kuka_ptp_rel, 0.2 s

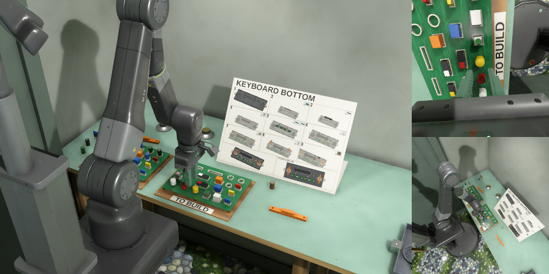R joints -2 38 121 1 21 91, 369 -53 66, 0 1 -100, -100 0 0, 27. Torso joints 496. Base. Camera -631 -663 1039, 72 40 -57, 47 -88 -2

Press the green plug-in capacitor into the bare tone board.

PTP_REL {A1 -7.96, A2 -2.84, A3 -0.77, A4 3.19, A5 3.32, A6 3.33}
GRIP(29.8)
